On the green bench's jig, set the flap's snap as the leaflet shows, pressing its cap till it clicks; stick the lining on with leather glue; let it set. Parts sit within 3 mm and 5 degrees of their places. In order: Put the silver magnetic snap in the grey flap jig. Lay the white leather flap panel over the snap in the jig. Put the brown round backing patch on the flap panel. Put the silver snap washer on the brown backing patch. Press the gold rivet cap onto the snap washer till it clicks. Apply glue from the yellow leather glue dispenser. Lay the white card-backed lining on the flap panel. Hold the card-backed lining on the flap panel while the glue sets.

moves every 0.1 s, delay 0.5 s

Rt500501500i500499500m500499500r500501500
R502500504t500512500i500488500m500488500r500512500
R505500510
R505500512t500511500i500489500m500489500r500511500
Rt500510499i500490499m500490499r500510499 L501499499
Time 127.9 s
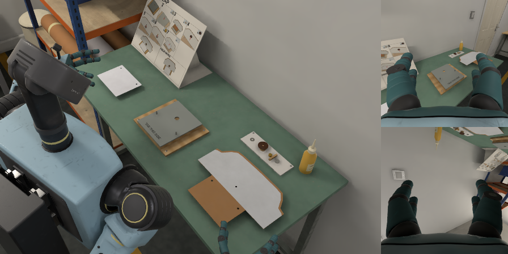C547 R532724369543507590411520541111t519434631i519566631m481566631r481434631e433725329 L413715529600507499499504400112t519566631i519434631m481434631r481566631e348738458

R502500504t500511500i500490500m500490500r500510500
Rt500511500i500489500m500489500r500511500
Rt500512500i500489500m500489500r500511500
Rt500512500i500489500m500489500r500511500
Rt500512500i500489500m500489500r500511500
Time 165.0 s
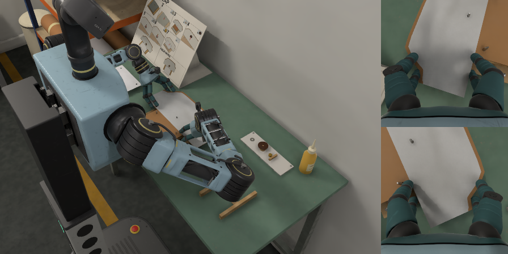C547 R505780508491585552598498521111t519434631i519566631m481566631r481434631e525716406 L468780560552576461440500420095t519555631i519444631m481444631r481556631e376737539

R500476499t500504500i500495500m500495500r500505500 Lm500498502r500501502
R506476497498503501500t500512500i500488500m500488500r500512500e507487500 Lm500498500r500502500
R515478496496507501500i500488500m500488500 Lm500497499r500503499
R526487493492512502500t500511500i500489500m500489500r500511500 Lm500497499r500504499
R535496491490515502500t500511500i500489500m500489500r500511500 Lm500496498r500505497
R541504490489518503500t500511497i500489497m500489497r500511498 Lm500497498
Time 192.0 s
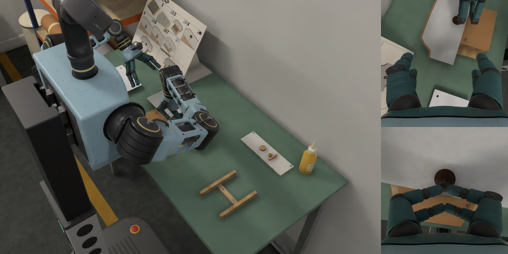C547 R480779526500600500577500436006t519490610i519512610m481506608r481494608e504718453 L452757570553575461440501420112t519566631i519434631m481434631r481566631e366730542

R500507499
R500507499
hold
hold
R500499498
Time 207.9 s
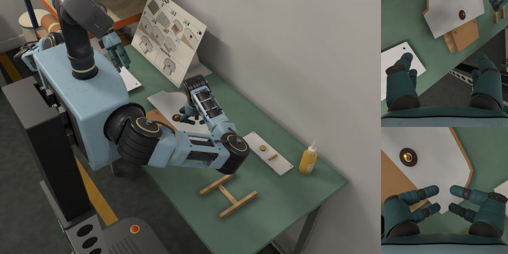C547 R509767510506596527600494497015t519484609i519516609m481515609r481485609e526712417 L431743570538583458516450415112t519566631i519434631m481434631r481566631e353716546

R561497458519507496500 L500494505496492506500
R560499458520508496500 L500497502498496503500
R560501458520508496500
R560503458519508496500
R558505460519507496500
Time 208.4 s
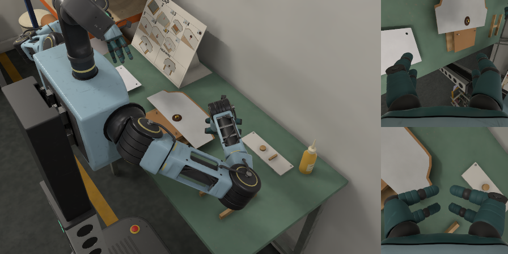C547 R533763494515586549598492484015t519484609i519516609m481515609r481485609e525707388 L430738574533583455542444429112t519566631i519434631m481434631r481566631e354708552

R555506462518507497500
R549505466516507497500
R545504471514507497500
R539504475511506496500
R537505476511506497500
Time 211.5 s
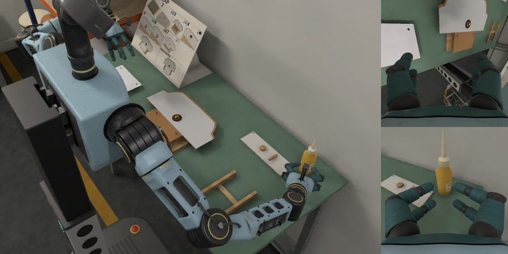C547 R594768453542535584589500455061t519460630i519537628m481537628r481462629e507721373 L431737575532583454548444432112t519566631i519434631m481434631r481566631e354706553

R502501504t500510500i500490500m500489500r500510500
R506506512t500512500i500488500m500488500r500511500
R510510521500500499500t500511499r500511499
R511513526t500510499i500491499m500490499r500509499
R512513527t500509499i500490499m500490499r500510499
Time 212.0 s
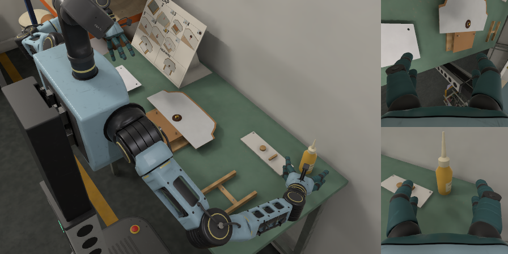C547 R594768453542535584589500455111t519434632i519566631m481566631r481435631e507721373 L431737575532583454548444432112t519566631i519434631m481434631r481566631e354706554

R511513527t500508501i500488501m500488501r500512501
R511513526t500504500i500498500m500498500r500503500
R510512525t500510500i500488500m500487500r500513500
R508510520t500520498i500472496m500471496r500528496
R505506513t500498500i500500499m500501500r500499500
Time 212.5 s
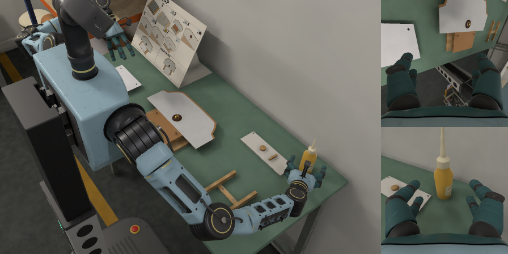C547 R598772460542534584589500455084t519451631i519551631m481550631r481449631e510724382 L431737575532583454548444432112t519566631i519434631m481434631r481566631e354706554

Rm500509500r500491500
Ri500516500m500517500r500482500
Rt500512500i500489500m500489500r500511500
R500500499t500511500i500488500m500489500r500511500
Rt500511500
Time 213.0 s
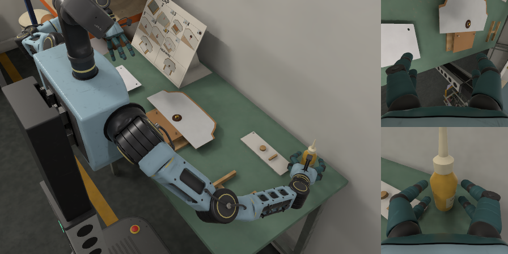C547 R602776469542534584589500455047t519467631i519530631m481529631r481470631e514727395 L431737575532583454548444432112t519566631i519434631m481434631r481566631e354706553

Rt500504499i500498499m500498499r500507499
Rt500510498i500487498m500487497r500513497
Rt500504500i500496500m500496500r500504500
Rt500504500i500501500m500499500r500499500
Rt500511497i500482495m500481495r500520495
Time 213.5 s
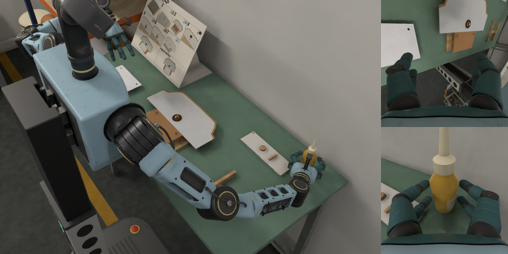C547 R602777470542534584589500455048t519467631i519532631m481532632r481467632e514727396 L430737575532583454548444432112t519566631i519434631m481434631r481566631e354706553

Rt500525491i500462484m500462484r500539483
Rt500533484i500450470m500450470r500550469
Rt500531487i500453474m500453473r500547473
Rt500528488i500455475m500455475r500544475
Rt500526490i500457478m500457478r500542478
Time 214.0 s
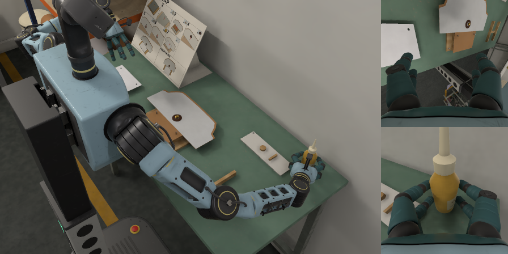C547 R602777470542534584589500455041t519472631i519530631m481529631r481471631e514727396 L430737575532583454548444432112t519566631i519434631m481434631r481566631e354706553

Rt500525490i500458479m500458479r500541479
Rt500524491i500459480m500459480r500540480
hold
Rm500460481r500539481
Ri500460481
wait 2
R497486500500500499500t500523492
R493474502499499496500
R479464507497496487500
R462463513493492478500
R448466518490489470500e486492460
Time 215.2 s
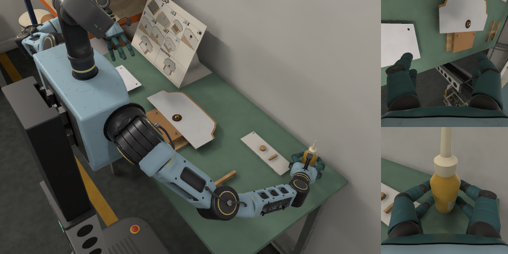C547 R602777470542535584589500455038t519474630i519528631m481528631r481473631e514727396 L430737575532583454548444432112t519566631i519434631m481434631r481566631e354706553

R440470521489487465500e486491464
R438474523488486463500
R438476524488486462500
R438478525487487461500
R438479524488487461500
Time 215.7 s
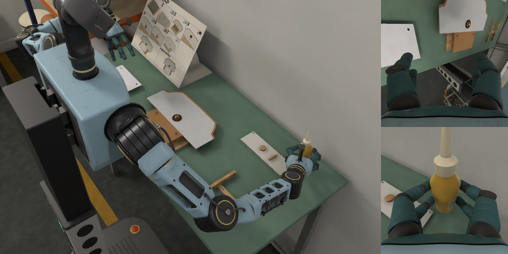C547 R593765473544533584590479461037t519474630i519528631m481528631r481473631e511724383 L431737575532583454548444432112t519566631i519434631m481434631r481566631e354707553

R439481522487488461500
R439483520487489462500
R441486519486490462500
R442488519486491461500
R443489519486491461500
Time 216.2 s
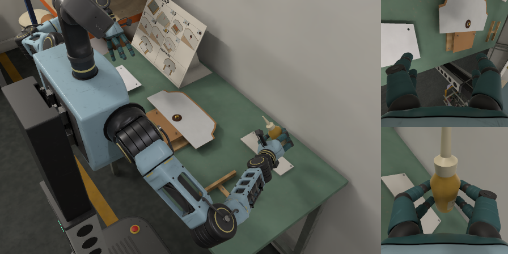C547 R569756484544526586570431485038t519474630i519528631m481528631r481473631e512715373 L430737575532583454548444432112t519566631i519434631m481434631r481566631e354706553

R443489520486491461500
R443490520486492461500
R444490520487492460500
R444492520487492460500
R444493520487492460500
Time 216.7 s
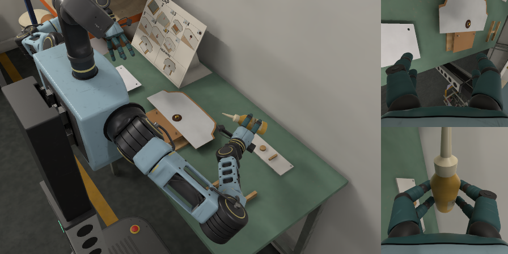C547 R546750492545520587525404509037t519474630i519528631m481528631r481473631e516710374 L430737575532583454548444432112t519566631i519434631m481434631r481566631e354706553

R443496520486493461500
R443499520486493461500
R443502520487494461500
R442505520487494460500
R442508520487495460500
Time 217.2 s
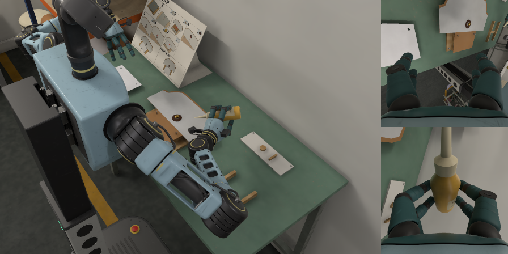C547 R524747502544513589470409528037t519474630i519528631m481528631r481473631e517716382 L430737575532583454548444432112t519566631i519434631m481434631r481566631e354706553

R444511519487495462500
R451511516489496467500
R460510513491497473500
R474506508495498482500
hold
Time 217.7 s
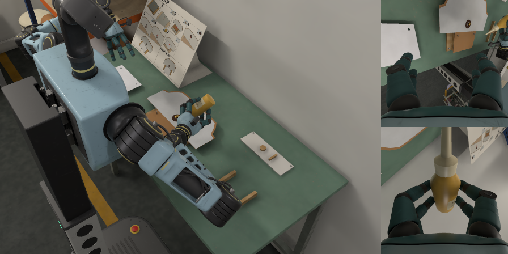C547 R502748511543507590427444539038t519474630i519528631m481528631r481473631e514727396 L430737576532583454548444432112t519566631i519434631m481434631r481566631e354706554

R495501500
R498500499499500499500
hold
hold
hold
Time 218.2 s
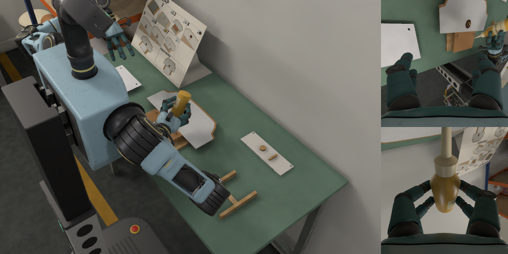C547 R487751517541503591411478541038t519474630i519528631m481528631r481473631e509733406 L430737576532583454548444432112t519566631i519434631m481434631r481566631e354706554

R500500498
R501502499
R502504500
R502505501
R501506501
R501506501500501499500
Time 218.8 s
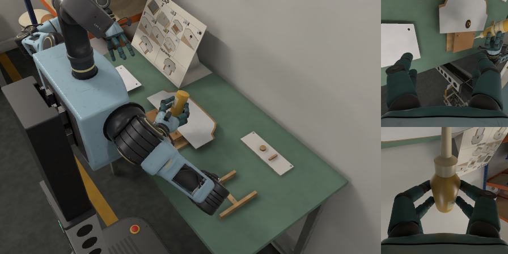C547 R486751517541504591411479541038t519474630i519528631m481528631r481473631e509734407 L430737576532583454548444432112t519566631i519434631m481434631r481566631e354706554

R501507501
R501507500
R500507499t499522493i501460481m501460481r501538482
R500507499
R500507499
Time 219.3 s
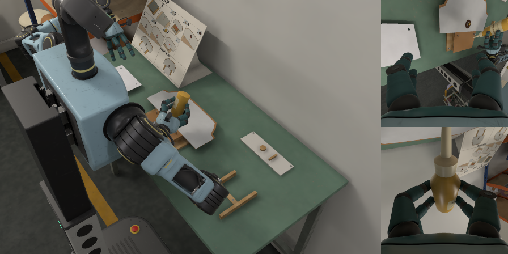C547 R487753517541504591411479541038t519474630i519528631m481528631r481473631e509734407 L430737576532583454548444432112t519566631i519434631m481434631r481566631e354706554

R500507499
R500499498
hold
hold
hold
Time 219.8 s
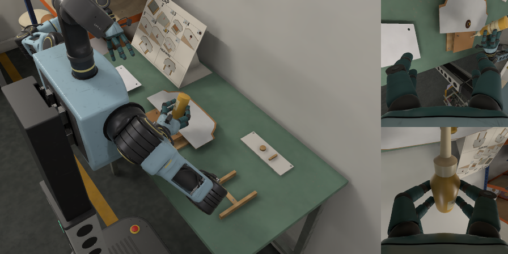C547 R488756518542503591411480542038t518474630i519528631m481528631r481473631e508735408 L430737576532583454548444432112t519566631i519434631m481434631r481566631e354706554

hold
hold
R493499507
R486499516
R480499524
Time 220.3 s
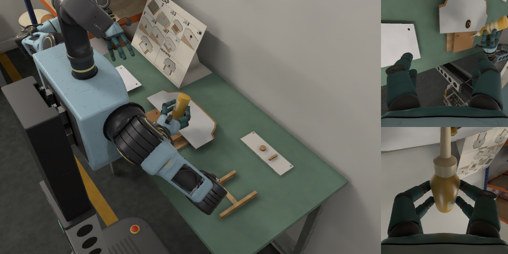C547 R488757518542504591412480542038t518474630i519528631m481528631r481473631e508735408 L430737576532583454548444432112t519566631i519434631m481434631r481566631e354706554

R478499527
R477500528
R477500527501499501500
R477500527
R477500526e481504529
R474499521
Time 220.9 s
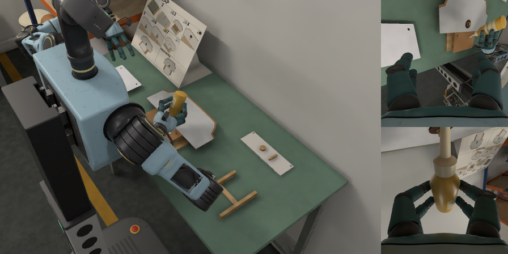C547 R483757525542503591412480542038t518474630i519528631m481528631r481473631e504738414 L430737576532583454548444432112t519566631i519434631m481434631r481566631e354706554

R472499514500500500500
R475499500i500462482m500461481
R482499487
R496500477
R509500472
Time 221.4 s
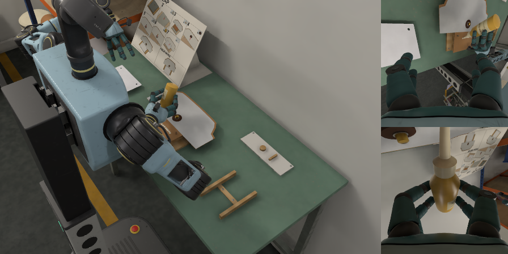C547 R474757536542503591411479541037t518474630i519528630m481528631r481473631e496740426 L430737575532583454548444432112t519566631i519434631m481434631r481566631e354706554

R518500469
R522500469e522494474
R523500469e523492474
R523499469
R523499469
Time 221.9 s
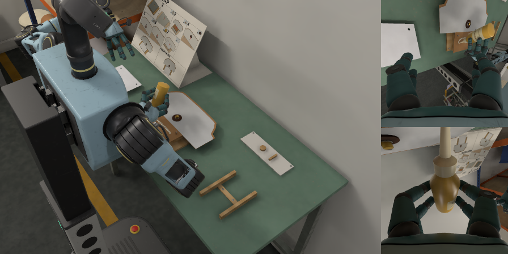C547 R468757533542504591411479541037t518474630i519528631m481528631r481473631e494742424 L430737576532583454548444433112t519566631i519434631m481434631r481566631e354706554

R522499469
R517499468
R509499469
R496500476
R483500486
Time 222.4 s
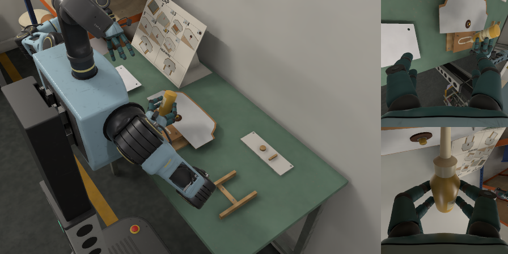C547 R477757521541504591411478541037t518474630i519528631m481528631r481473631e502739413 L430737576532583454548444433112t519566631i519434631m481434631r481566631e354706554

R477500502
R475500514
R476500523e483511527
R476499527e482510530
R477499528e481508530
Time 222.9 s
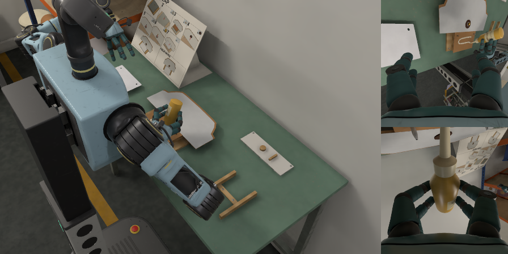C547 R479757510541504591411479541037t518474630i519528630m481528631r481473631e505737404 L430737575532583454548444432112t519566631i519434631m481434631r481566631e354706554

R478499528e480508529
R478499528e479506528
R477499528e478505528
R477498527
R479496525
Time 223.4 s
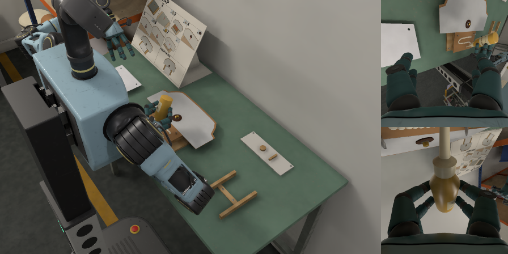C547 R470757519542503591411479541037t518474630i519528630m481528631r481473631e498741414 L430737576532583454548444432112t519566631i519434631m481434631r481566631e354706554

R485487517
R492479509
R497480502
hold
hold
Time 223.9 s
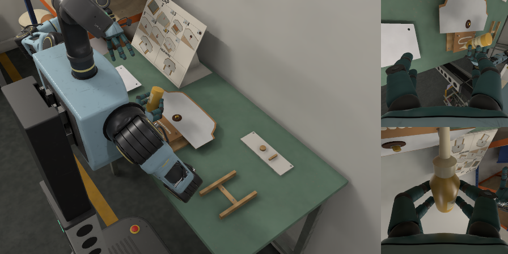C547 R461756531542503591412479542037t518474630i519528630m481528631r481473631e489743425 L430737576532583454548444432112t519566631i519434631m481434631r481566631e354706554

hold
hold
hold
hold
hold
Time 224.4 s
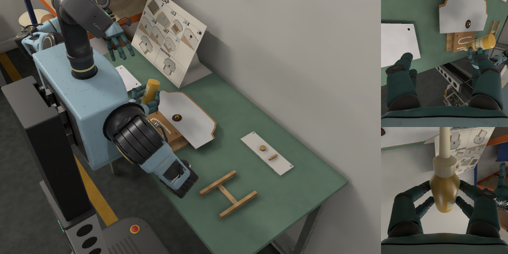C547 R459751533542503591411479541037t518474630i519528630m481528631r481473631e488743427 L430737575532583454548444432112t519566631i519434631m481434631r481566631e354706554

hold
R500500498
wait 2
R512496493502500507500
R525492487505501514500
R542488481508502523500
R553487477510503529500e533491464
R561487474511504533500
R564489472512504535500
R565491472513505536500
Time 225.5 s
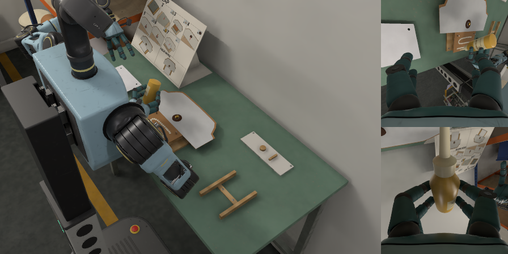C547 R462750532542504591413473541037t518474630i519528630m481528631r481473631e490743425 L430737576532583454548444433112t519566631i519434631m481434631r481566631e354706554

R565494472513505537500
R565497472513506537500
R565500471513506537500
R565503471513507537500
R565505471513508537500
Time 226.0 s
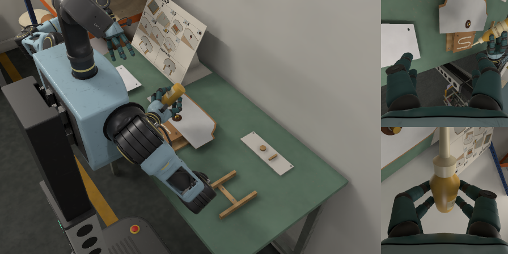C547 R485746522543509590436433537038t518474630i519528630m481528631r481473631e503738408 L430737576532583454548444433112t519566631i519434631m481434631r481566631e354706553

R565506471513508537500
R565507471513508536500
R565508471513508536500
R565508471513509536500
R565509471513509536500
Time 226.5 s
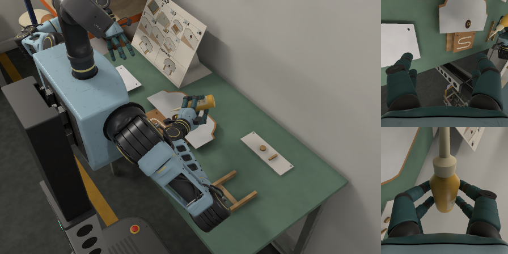C547 R511747510544515589482405525038t518474630i519528630m481528631r481473631e510728389 L430737575532583454548444433112t519566631i519434631m481434631r481566631e354706553

R565510471513509535500
R565511471512509535500
R564512472512510535500
R564513472511511534500t501522493i499461481m499461481r499538482
R564514472511511534500
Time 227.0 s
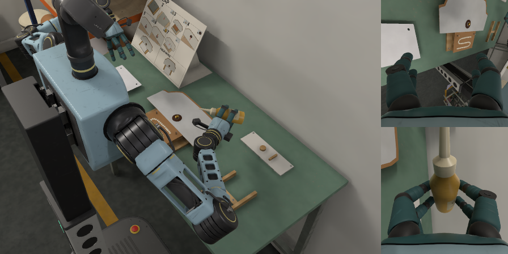C547 R537751499544521587533406506038t518474630i519528630m481528631r481473631e511719377 L430737575532583454548444432112t519566631i519434631m481434631r481566631e354706553

R564515471510511533500
R563515472510512532500
R563516472510512532500e510500513
R562516472509512532500e511502518
R562517472509512532500e511505523
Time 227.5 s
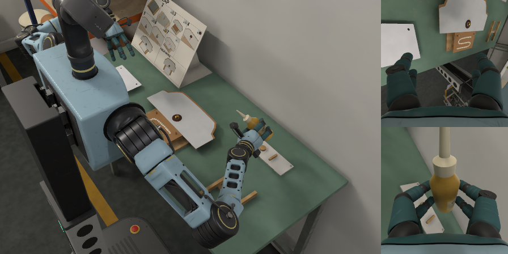C547 R563756488544527586572432485037t519474630i519528630m481528631r481473631e511716373 L430737575532583454548444432112t519566631i519434631m481434631r481566631e354706553

R561519472508512531500e513506530
R550524477507511526500e511509534
R536528483505508519500e508511535
R520526490502505511500e504511529
R508522495
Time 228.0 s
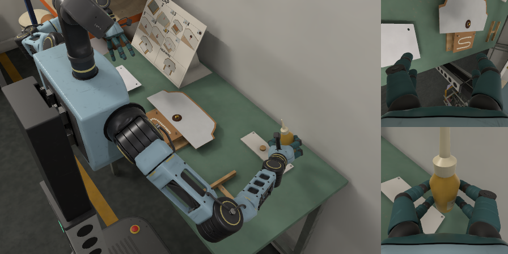C547 R588763476543534584590473465037t519474630i519528630m481527631r481473631e515717379 L431737575532583454548444432112t519566631i519434631m481434631r481566631e354706553

R502517498
R499513499
R499508499
hold
hold
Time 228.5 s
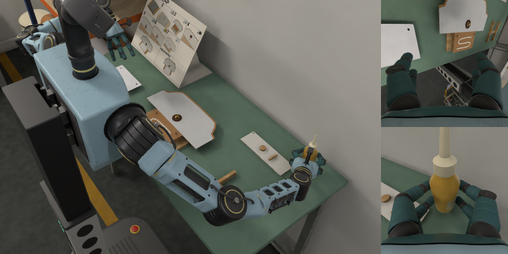C547 R602773470541539582589499455037t519474630i519528630m481527631r481473631e518721390 L431737575532583454548444432112t519566631i519434631m481434631r481566631e354706553

hold
hold
R499501500500500501500t500511497i500479493m500479493r500521493 L508509496t500488500i500513500m500512500r500488500
Rt499500500i500499500m500501500r500501500 L518519494
Rt500498500i500502500m500502500r500498500 L529531490t500489500i500512500r500489500
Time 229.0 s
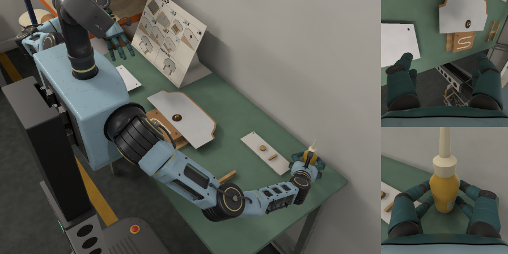C547 R602777469542539582589499455037t519474630i519528630m481527631r481473631e517722393 L430737575532583454548444432112t519566631i519434631m481434631r481566631e354706553

Rt500496500i500504500m500504500r500496500 L537539488t500489499i500511499m500510499r500490499
Rt500490500i500510500m500509500r500489500 L542544487t500488500i500512500m500510500r500489500
Rt500487501i500513500m500512500r500487500 L542545487501499499500t500488500i500512500m500511500r500489500
Rt500490501i500509500m500509500r500491500 L535540489t500488500i500512500m500511500r500488500
Rt500496500i500504500 L528532491t500488500i500512500m500511500r500489500
R499498498t500499500m500501500 L518520494t500488500i500512500m500511500r500489500
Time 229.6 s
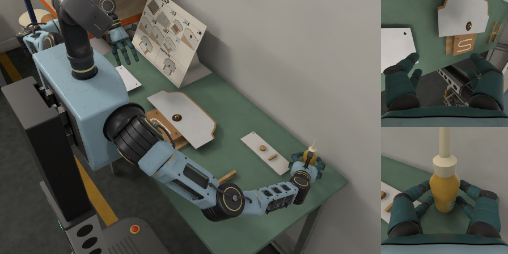C547 R602777469542540582589500455043t519471630i519531631m481531631r481470631e517722393 L438745573531583453548444432089t519553631i519448631m481446631r481554631e357704557

L510511496t500488500i500512500m500511500r500488500
Lt500488500i500512500m500512500r500488500
Lt500495500i500511500m500512500r500488500
Lt500495500i500505500m500512500r500493500
R498498498 Lt500497500i500505500m500506500r500494500
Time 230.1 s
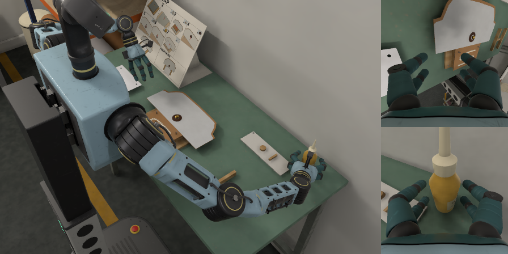C547 R602777470542540582589500455065t519460631i519541631m481541631r481460631e517722393 L452760568532583454548444432053t519534631i519465631m481462631r481538631e365705562

R494493488 Lt500498499i500503499m500503499r500497499
R488486477500500499500t500506500i500493500m500494500r500506500e491496468 Lt500493498i500512497m500510497r500489497
R479478470498497495500t500512500i500487500m500488500r500512500 Lt500497499i500505498m500506498r500495498
R471473470495495490500t500512500m500488500r500512500 Lt500493498i500510497m500513496r500488497
R468474482493492485500t500512500i500488500m500488500r500512500 Lt500502501i500495501m500497501r500503501
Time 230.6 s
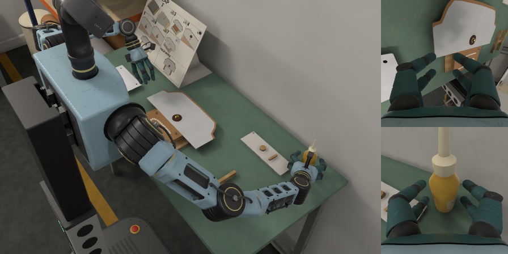C547 R602777469541540582589500455065t519459631i519541631m481541631r481460631e517722393 L453762568532583454548444432029t519523631i519477631m481477632r481524631e366706562

R468478496491490482500t500511500i500489500m500488500r500511500 Li500494502r500504502
R470482507490489481500t500509498i500487497m500487497r500514497 Lt500504502
R471484512489488480500t500504500i500497500m500497500r500504500
R472485513489488480500t500507498i500490497m500489497r500511497
R472486513490489479500t500517494i500476490m500476490r500524490
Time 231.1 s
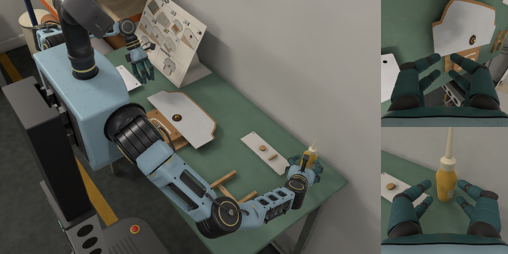C547 R594770460542540581590490458041t519471631i519529631m481529631r481471631e512718376 L453761568532583454548444432014t519516629i519486629m481487629r481514629e366706562

R472486512490489479500t500504499i500493499m500493499r500507498
R472487512491489479500t500494502i500507503m500507503r500493503
R473486513491489479500
R474487513492489478500r500489504
R474487512493489478500
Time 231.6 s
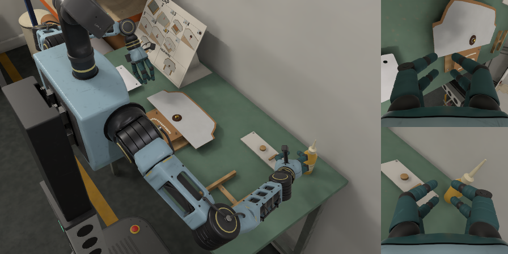C547 R583763464541542581588461475012t519485629i519514628m481513628r481487628e511711369 L453762568532583454548444432025t519520631i519479631m481480631r481520631e366706562

R474488512494489478500
R474489512495489478500 L499499499
R474489512495489478500
R475490512496489477500
R475490511497489477500
